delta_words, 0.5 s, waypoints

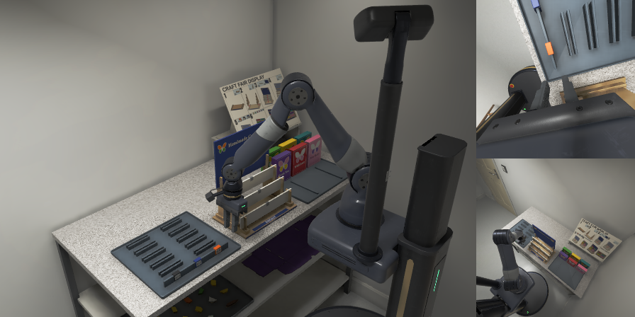R -49 930 1257, -7 99 -7, -70 0 72, 28. Base. Camera 1821, -1 46 89, 100 2 0

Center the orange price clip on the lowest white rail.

R left 46 down 32 near 45 tipaway 4 tipright 4 B500500500
